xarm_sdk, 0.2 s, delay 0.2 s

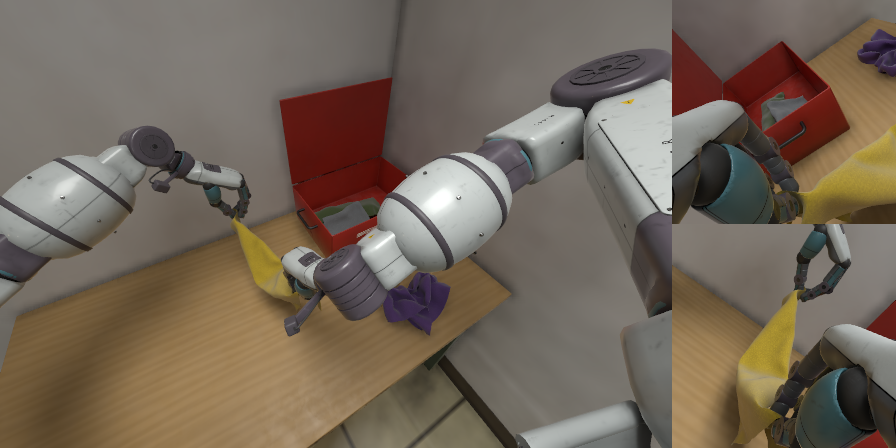R 439 -8 1017, 13 6 -99, 92 37 14, 0, tips 21 52 151, 31 69 154, 6 66 153. L 698 144 1057, 1 -1 -100, -31 95 -1, 0, tips 23 -51 152, 31 -69 154, 6 -64 152. Base. Head -12 45. Camera 114 -19 1546, 69 -15 -71, -21 -98 0
right.set_servo_cartesian([438.8, -8.2, 1017.2, 172.0, -0.2, 112.0])
right.set_gripper_position(0)
right.move_thumb(21.4, 52.4, 151.0)
right.move_index(31.0, 68.7, 153.7)
right.move_middle(5.9, 66.4, 152.5)
left.set_servo_cartesian([698.5, 144.5, 1056.7, -179.3, 0.4, -162.0])
left.set_gripper_position(0)
left.move_thumb(23.4, -50.8, 151.7)
left.move_index(31.4, -69.3, 154.3)
left.move_middle(5.6, -63.5, 151.8)
base.move(0.0, 0.0, 0.0)
head.move(-12.1, 45.0)

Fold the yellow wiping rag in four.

right.set_servo_cartesian([429.4, 20.3, 998.3, 173.1, -0.5, 114.2])
right.move_thumb(24.2, 74.0, 141.9)
right.move_index(29.4, 52.0, 146.6)
right.move_middle(6.3, 61.1, 150.1)
left.set_servo_cartesian([680.2, 191.2, 1023.5, -178.9, 0.0, -161.0])
left.move_thumb(24.4, -73.9, 141.4)
left.move_index(29.5, -52.0, 146.9)
left.move_middle(6.0, -59.7, 149.8)
